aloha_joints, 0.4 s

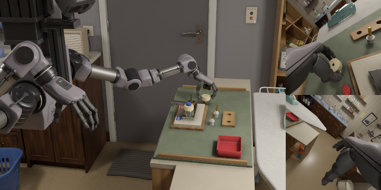R joints 50 96 120 -79 98 -150, 305 -370 416, 0 0 -100, 100 0 0, 96, tips 15 -12 123, 26 105 124, 5 106 125, -16 106 122, -40 102 103. L joints 47 41 49 34 -66 -12, 601 665 59, 0 1 -100, -97 -25 0, 57, tips 15 -10 124, 24 -81 125, 5 -82 125, -11 -41 60, -27 -39 54. Torso joints 674. Base. Camera 728 -1313 927, -21 89 -40, 98 21 -4
[0.827, 0.710, 0.850, 0.596, -1.151, -0.215, 0.59, 0.015, -0.010, 0.124, 0.024, -0.081, 0.125, 0.005, -0.082, 0.125, -0.011, -0.041, 0.060, -0.027, -0.039, 0.054, 0.871, 1.672, 2.090, -1.371, 1.716, -2.620, 1.00, 0.015, -0.012, 0.123, 0.026, 0.105, 0.124, 0.005, 0.106, 0.125, -0.016, 0.106, 0.122, -0.040, 0.102, 0.103, 0.674, 0.000, 0.000, 0.000]

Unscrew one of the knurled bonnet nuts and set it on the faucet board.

[0.749, 0.786, 1.154, 0.682, -1.357, -0.117, 0.60, 0.015, -0.010, 0.124, 0.024, -0.082, 0.125, 0.005, -0.083, 0.125, -0.011, -0.040, 0.066, -0.027, -0.037, 0.059, 0.871, 1.672, 2.089, -1.371, 1.717, -2.620, 1.00, 0.015, -0.012, 0.123, 0.026, 0.105, 0.124, 0.005, 0.106, 0.125, -0.016, 0.106, 0.122, -0.040, 0.102, 0.103, 0.674, 0.000, 0.000, 0.000]
